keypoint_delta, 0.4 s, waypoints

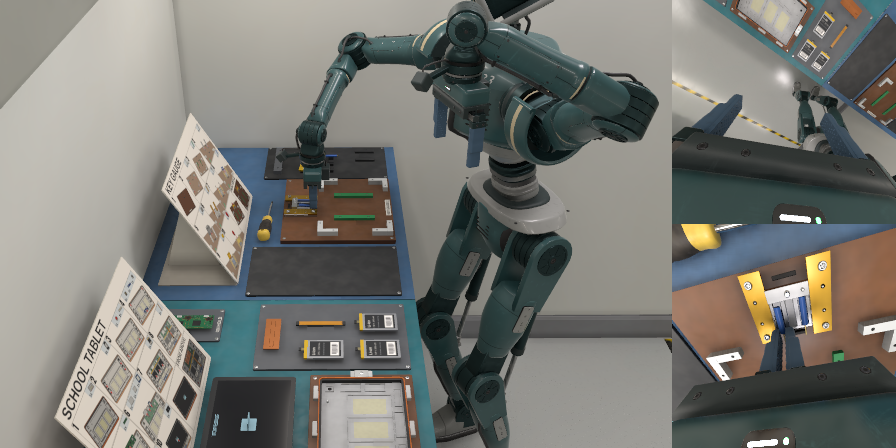R -66 1075 1828, 0 100 0, 0 0 100, 7. L 202 588 1192, 0 100 0, -34 0 94, 110. Base. Camera 1109, 0 53 85, 100 0 0

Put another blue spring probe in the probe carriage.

R499501500501501486501501516 L500500500 B500500500
